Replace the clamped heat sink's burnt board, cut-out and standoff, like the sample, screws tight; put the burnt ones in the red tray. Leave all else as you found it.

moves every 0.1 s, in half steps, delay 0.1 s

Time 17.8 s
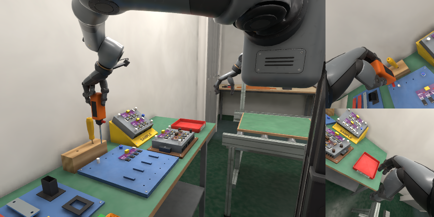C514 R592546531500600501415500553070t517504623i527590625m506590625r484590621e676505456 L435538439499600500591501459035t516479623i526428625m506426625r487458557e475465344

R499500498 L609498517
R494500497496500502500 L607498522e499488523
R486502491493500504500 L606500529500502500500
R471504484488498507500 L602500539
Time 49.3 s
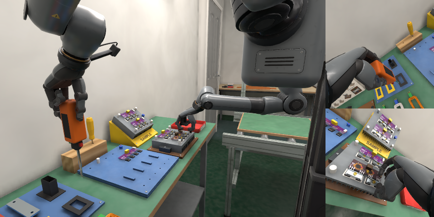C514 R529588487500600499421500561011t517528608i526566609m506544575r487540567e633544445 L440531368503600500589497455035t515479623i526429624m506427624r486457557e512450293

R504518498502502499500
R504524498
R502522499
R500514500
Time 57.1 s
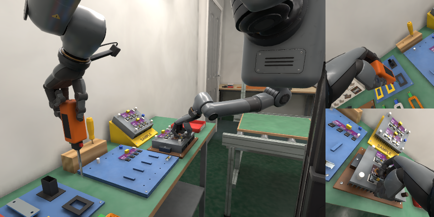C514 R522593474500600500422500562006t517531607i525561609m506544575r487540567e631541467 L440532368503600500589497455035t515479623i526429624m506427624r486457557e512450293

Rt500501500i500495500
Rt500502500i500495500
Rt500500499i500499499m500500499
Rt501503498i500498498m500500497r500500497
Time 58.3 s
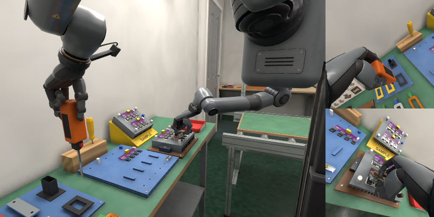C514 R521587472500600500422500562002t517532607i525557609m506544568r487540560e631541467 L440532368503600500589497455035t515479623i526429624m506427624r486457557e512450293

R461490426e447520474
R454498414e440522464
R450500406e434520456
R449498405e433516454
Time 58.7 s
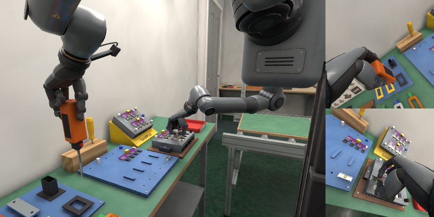C514 R513584458500600500422500562002t517532607i525557609m506544566r487541559e620545462 L440531368503600500589497455035t515479623i526429624m506427624r486457557e512450293

R449502405500500500500e426510471
R453512407e419500500
R458532416e423494505
R463550431e441496484
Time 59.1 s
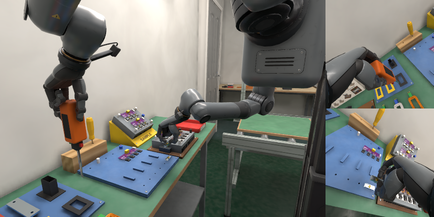C514 R502585437500600500422500562002t517532607i525557609m506544566r487541559e604547456 L440532368503600500589497455035t515479623i526429624m506427624r486457557e512450293

R474558451e464498474
R485556467e480500479
R493540483e489500488
R499526494e495500496
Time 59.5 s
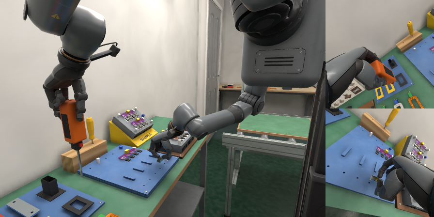C514 R495597426501600500422500563002t517532607i525557609m506544566r487541559e595546452 L440532368503600500589497455035t515479623i526429624m506427624r486457557e512450293

R499512498
hold
hold
hold
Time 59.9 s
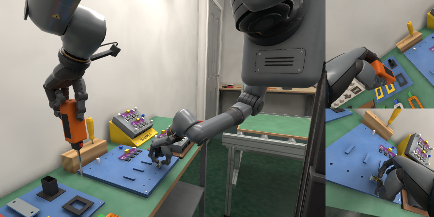C514 R495600425500600500422500562002t517532607i525557609m506544566r487541559e594546452 L440532368503600500589497455035t515479623i526429624m506427624r486457557e512450293

R504502498
R505506497500498500500
R504510498
R503512501
Rt500504499m500501499r500501499
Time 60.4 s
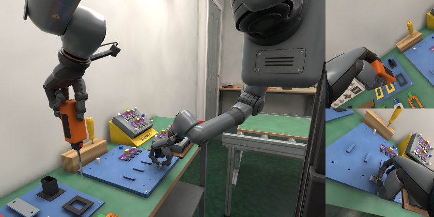C514 R495602425500600500421500562002t517532607i525557609m506544566r487541559e594546452 L440532368503600500589497455035t515479623i526429624m506427624r486457557e512450293

hold
hold
R500498500t501502499i500498499
Rt501500500i500501500m500499501r500499501
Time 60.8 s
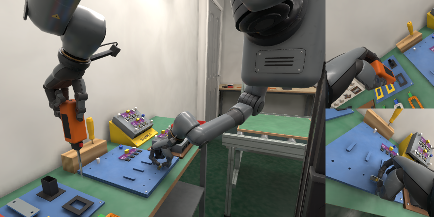C514 R496602425500600500421500562002t517532608i525556609m506545565r487542558e594546452 L440532368503600500589497455035t515479623i526429624m506427624r486457557e512450293

R500498500t500499500
R500496500t500498500i500502500
R502488499t500495500i501506500m500500503r500500502
R503480501500498500500t500497500m500500505r500499505
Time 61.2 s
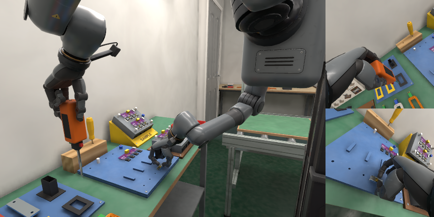C514 R495602424500600500421500562003t517531608i525558609m506544566r487541559e594546452 L440532368503600500589497455035t515479623i526429624m506427624r486457557e512450293

R501470502500492500500t500499500m500500506r500499505
R502462504500484500500i500502500m500500505r500499505
R507458512502474499500m500500504
R510456524500468500500r500500502
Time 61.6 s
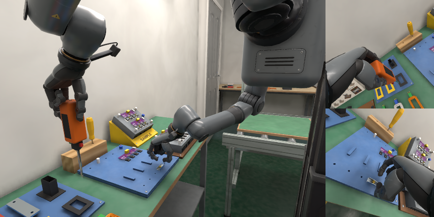C514 R495596425500600500418500557008t517529608i525563609m506543572r487540564e595546454 L440532368503600500589497455035t515479623i526429624m506427624r486457557e512450293

R515462537501464502500
R522472550500462500500e531482576
R527484563500462500500e539474586
R530494573500460500500
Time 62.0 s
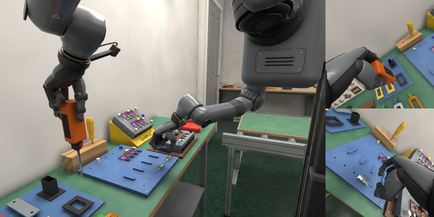C514 R499588432500600501406500533008t517529608i525564609m506543575r487540566e601544467 L440532368503600500589497455035t515479623i526429624m506427624r486457557e512450293

R531500576500460500500
R532500578498462501500
R532500578498462501500
R532500578500460500500
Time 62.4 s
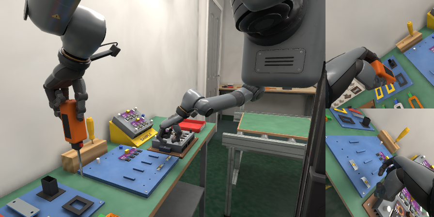C514 R505587448500600500400500504008t517529608i525564609m506543575r487540566e611535485 L440532368503600500589497455035t515479623i526429624m506427624r486457557e512450293

R532500578499460498500
R531500579499462498500
R531502579500462500500
R531502574500462500500
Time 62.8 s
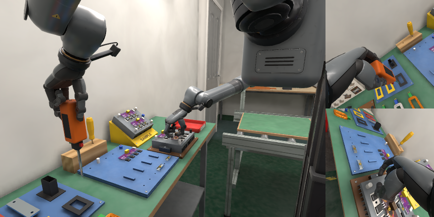C514 R512587465500600500403500475008t517529608i525564609m506543575r487540566e617519502 L440532368503600500589497455035t515479623i526429624m506427624r486457557e512450293

R528500565500468500500
R522500554499474498500
R515500537499482498500
R510500522500490500500
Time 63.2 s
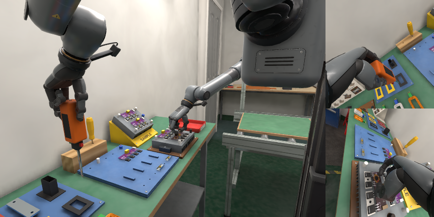C514 R518587479500600500412500452008t517529608i525564609m506543575r487540566e616501512 L440532368503600500589497455035t515479623i526429624m506427624r486457557e512450293

R505500509
hold
hold
R502500499
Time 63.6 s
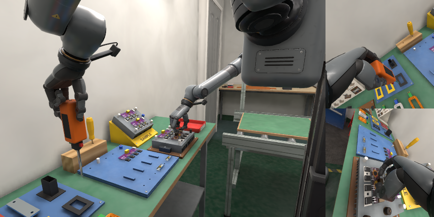C514 R519587482500600500415500448008t517529608i525564609m506543575r487540566e616498513 L440532368503600500589497455035t515479623i526429624m506427624r486457557e512450293

R500502500
R495508498500498500500
R492518498
R495524498
R499524498
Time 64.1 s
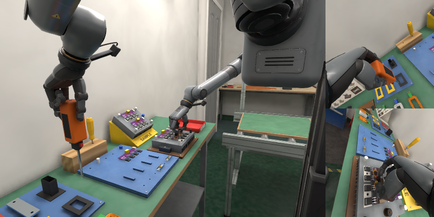C514 R518589481500600500415500447008t517529608i525564609m506543575r487540566e614500513 L440532368503600500589497455035t515479623i526429624m506427624r486457557e512450293

R502516499
hold
R501500502
hold
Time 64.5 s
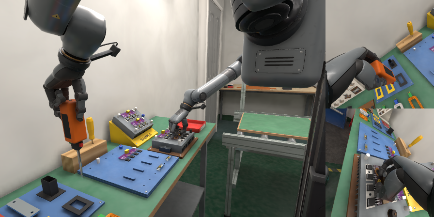C514 R518592481500600500415500447008t517529608i525564609m506543575r487540566e613502512 L440532368503600500589497455035t515479623i526429624m506427624r486457557e512450293

hold
hold
R499500503
hold
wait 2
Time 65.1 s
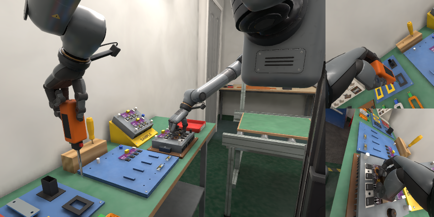C514 R517592482500600500415500447008t517529608i525564609m506543575r487540566e613502512 L440532368503600500589497455035t515479623i526429624m506427624r486457557e512450293

Rt500505500i500495500
hold
Ri500495500
Rt500502500i500495500
Rt500499500i500495500
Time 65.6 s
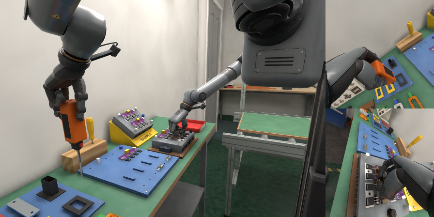C514 R517592482500600500415500447001t517533608i525558609m506543575r487540566e613502512 L440532368503600500589497455035t515479623i526429624m506427624r486457557e512450293

Rt500497500i500495500
Ri499495500
Rt500502499i500499499
Rt500505499i500499499m500500498r500500498
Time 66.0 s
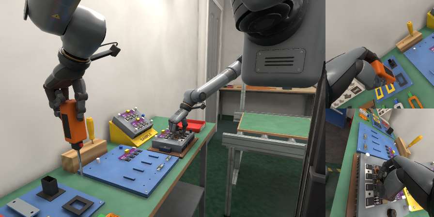C514 R517592482500600500415500447000t517531608i524553609m506543575r487540566e613502512 L440532368503600500589497455035t515479623i526429624m506427624r486457557e512450293

Rm500500497r500500497
R503498501500498500500i500498499m500500497r500500497
R502496499500494500500m500500497r500500498
R500492500500490500500r500501498
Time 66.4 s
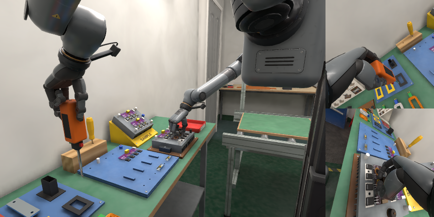C514 R517592482500600500416500446000t517534607i525553609m506544571r487540563e613501512 L440531368503600500589497455035t515479623i526429624m506427624r486457557e512450293

R500488500500486500500t501502499m500500498
R500484500500484500500
R503482501499486498500
R500478496
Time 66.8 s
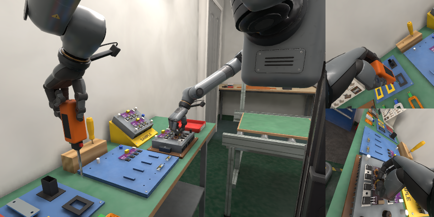C514 R517589481500600500422500438000t517534608i524553609m506544569r487541562e611498514 L440532368503600500589497455035t515479623i526429624m506427624r486457557e512450293

R493474483500502500500
R485476463502508499500
R477488440501512497500
R467496420499512498500
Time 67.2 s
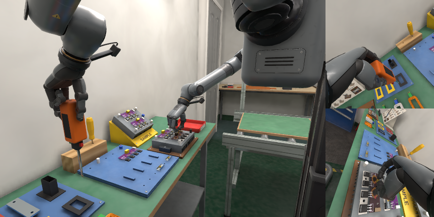C514 R515585476501600501420501439000t517534608i524553609m506544569r487541562e610497514 L440531368503600500589497455035t515479623i526429624m506427624r486457557e512450293

R462498407500514500500
R459498402502516499500
R458500400502516499500e457570457
R459498402500514500500
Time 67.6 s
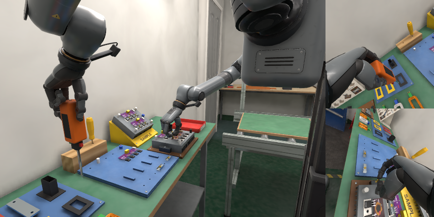C514 R506585456502600501414503449000t517534608i524553609m506544569r487541562e604511508 L440532368503600500589497455035t515479623i526429624m506427624r486457557e512450293

R461498401500514500500
R458498400502516499500
R458500400502516499500
R458500400503516501500
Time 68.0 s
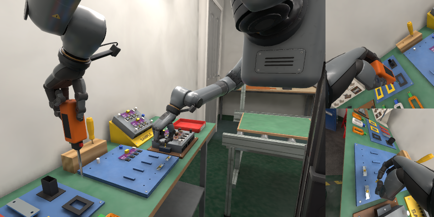C514 R497585435504600501409504459000t517534608i524553609m506544569r487541562e593524496 L440531368503600500589497455035t515479623i526429624m506427624r486457557e512450293

R459504402501514502500
R462516407500516500500e447530422
R467536418502516499500
R474550434502516499500
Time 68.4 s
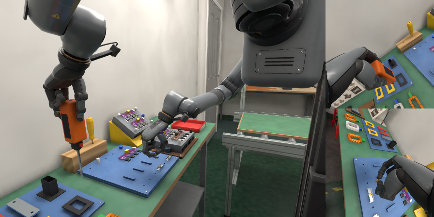C514 R488587415504600501405505470000t517534608i524553609m506544569r487541562e580533479 L440532368503600500589497455035t515479623i526429624m506427624r486457557e512450293

R484556457500514500500
R491548475500510500500
R497534490
R499518498499502503500
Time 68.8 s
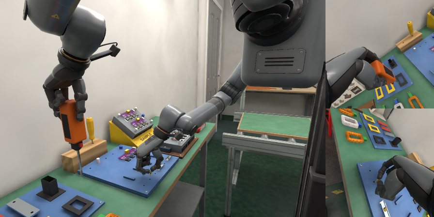C514 R484598406506600502402506479000t517534608i524553609m506544569r487541562e576537466 L440532368503600500589497455035t515479623i526429624m506427624r486457557e512450293

R500508500
hold
hold
R500502500505500502500
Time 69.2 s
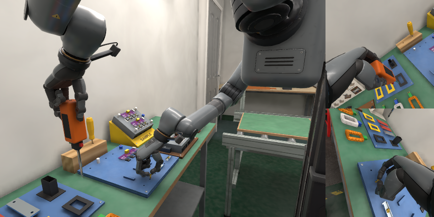C514 R484600406505600501402505480000t517534608i524553609m506544569r487541562e576538464 L440532368503600500589497455035t515479623i526429624m506427624r486457557e512450293

R499502498510500506500
Lt507449475i498527491
hold
hold
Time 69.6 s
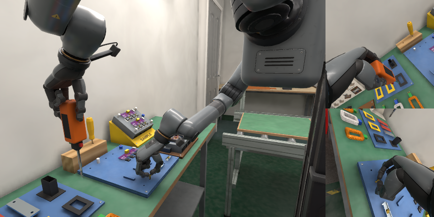C514 R484600405502600506402503480000t517534608i524553609m506544569r487541562e576538463 L440532368503600500589497455035t514479623i526429625m506427624r486457557e512450293

R501502502
R499504503
R499504503
R500502500
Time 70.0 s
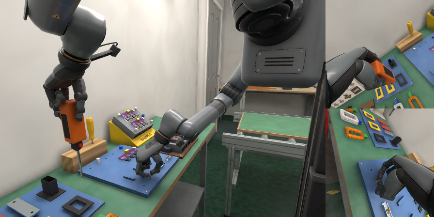C514 R483601406502600506402503480000t517534608i524553609m506544569r487541562e576538463 L440532368503600500589497455035t512479623i526429625m506426625r486457557e512450293

R500502500
Lt511449475m500528487
hold
hold
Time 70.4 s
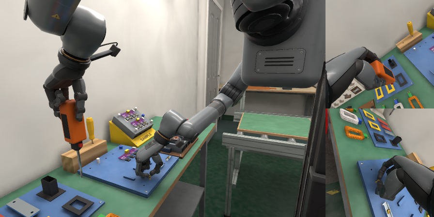C514 R483601406502600506402503480000t517534608i524553609m506544569r487541562e576538463 L440532368503600500589497455035t513479623i526429625m506427624r486457557e512450293

R502500499
hold
R502502499
R502504499
hold
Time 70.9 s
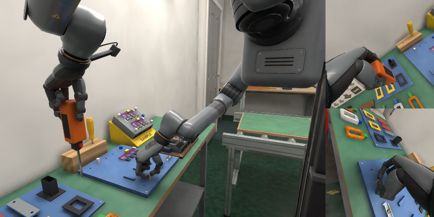C514 R483602406502600506402503480000t517534608i524553609m506544569r487541562e576538463 L440532368503600500589497455035t514479623i526429625m506427624r486457557e512450293

hold
hold
Ri500499500
R501498502t500501500i500499500
Rt500499500i500501500
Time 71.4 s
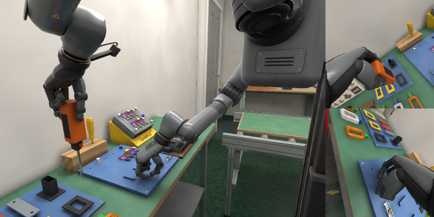C514 R484602405502600506402503480000t517534607i524553609m506544569r487541562e576538463 L440532368503600500589497455035t514479623i526429625m506427624r486457557e512450293

Rt500498500i500502500
Rt500497500i500503500
R500498500t500493500i501510500m500500503r500499502
R500490500t500495500m500500504r500499504
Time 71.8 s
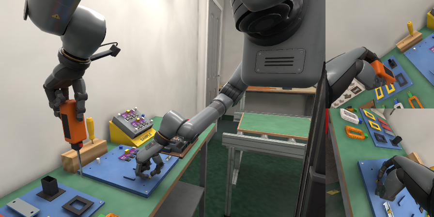C514 R484602406502600506402503480002t517532608i525556609m506544569r487541562e576538463 L440532368503600500589497455035t514479623i526429625m506427624r486457557e512450293

R502480499t500498500m500500504
R503462505500508500500m500500503r500500503
R504446512500516500500e504498512
R512444527500524500500
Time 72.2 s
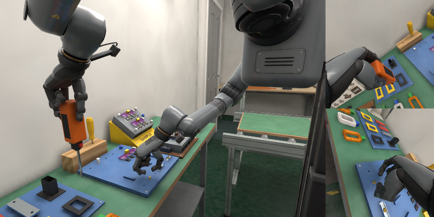C514 R484596406502600505401503484009t517529608i526564609m506543574r487540566e576538464 L440532368503600500589497455035t514479623i526429625m506427624r486457557e512450293

R519448549498530501500
R529468571498532501500
R535484590498534501500
R539496599500534500500e561504538
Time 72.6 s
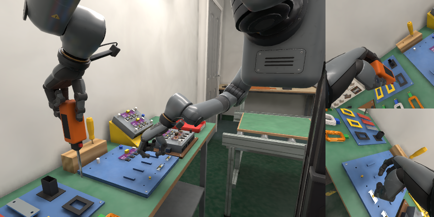C514 R488587418502600504400502506009t517529608i526564609m506543575r487540567e583539468 L440532368503600500589497455035t514479623i526429625m506427624r486457557e512450293

R540500601500532500500e561500538
R537502600498532501500e562498535
R537502600498532501500e562496531
R539502599501532502500e559494525 Lt511449475i498527490
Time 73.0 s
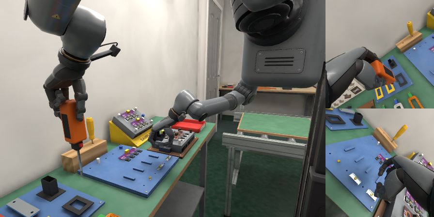C514 R497587440502600502405501530009t517529608i526564609m506543575r487540567e596540476 L440532368503600500589497455035t514479623i526429625m506427624r486457557e512450293

R540502601501532502500e558492524
R539502599498532501500e554490521
R539500599498532501500e551488518
R538502597500530500500e549486515
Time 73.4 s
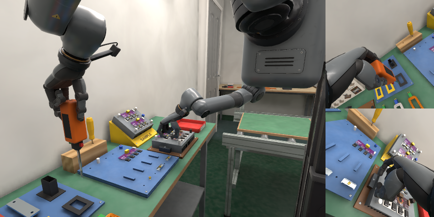C514 R506587461501600501414501552009t517529608i526564609m506543575r487540567e609538481 L440532368503600500589497455035t516480624i526429625m506427624r486457557e512450292

R535502592500528500500e543486513
R532502581500526500500e533488512
R525500564500520500500
R516500543500514500500
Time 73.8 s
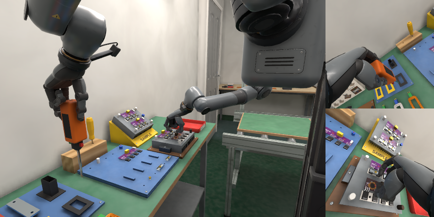C514 R514587480501600500426500568009t517529608i526564609m506543575r487540567e619535484 L440532368503600500589497455035t516480624i526429625m506427624r486457557e512450293

R511500526500508500500
R506500511500504500500
hold
Lt507449475m500527488
